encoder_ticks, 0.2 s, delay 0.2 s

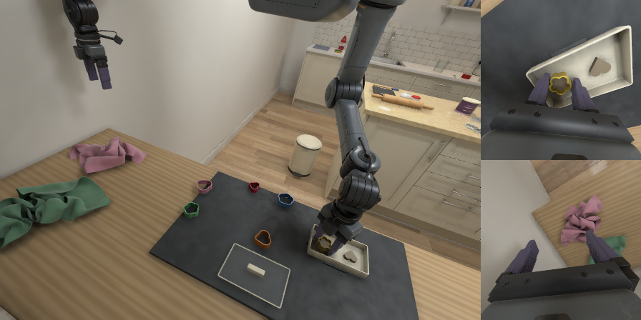R joints 73 64 -92 86 -73 -6 111, 465 -455 262, 0 0 -100, 0 100 0, 94. L joints -12 -5 35 90 -15 -77 -39, 285 421 31, 0 0 -100, 32 95 0, 44. Torso joints 702. Base. Camera 760 420 570, -65 -47 -60, -65 75 12
2882,2781,1007,3028,1218,1980,3311,94,1913,1995,2445,3072,1879,1169,1602,44,702,0,0,2048

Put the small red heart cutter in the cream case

2882,2781,1007,3028,1218,1980,3311,94,1909,1979,2456,3122,1868,1131,1601,44,702,0,0,2048
